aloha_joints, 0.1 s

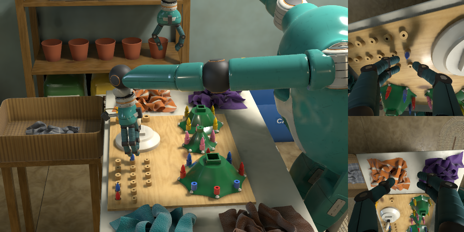R joints 107 97 -91 98 105 -82 -158, 461 -442 962, 0 0 -100, -100 -1 0, 47, tips 0 -32 145, 12 32 147, -12 31 147. L joints 104 17 -88 29 -82 89 -71, 610 76 826, -14 12 -98, -25 -96 -8, 26, tips 0 22 145, 12 -21 146, -12 -20 146. Torso joints 438. Base. Camera 631 1543 1714, -9 -88 -47, -100 9 1
[1.815, 0.294, -1.530, 0.504, -1.427, 1.559, -1.241, 0.21, 0.000, 0.022, 0.145, 0.012, -0.021, 0.146, -0.012, -0.020, 0.146, 1.861, 1.701, -1.582, 1.716, 1.826, -1.431, -2.764, 0.37, 0.000, -0.032, 0.145, 0.012, 0.032, 0.147, -0.012, 0.031, 0.147, 0.438, 0.000, 0.000, 0.000]

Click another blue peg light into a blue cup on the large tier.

[1.821, 0.300, -1.530, 0.514, -1.428, 1.559, -1.235, 0.21, 0.000, 0.022, 0.145, 0.012, -0.021, 0.146, -0.012, -0.021, 0.146, 1.864, 1.705, -1.579, 1.718, 1.826, -1.434, -2.763, 0.37, 0.000, -0.032, 0.145, 0.012, 0.032, 0.147, -0.012, 0.031, 0.146, 0.437, 0.000, 0.000, 0.000]
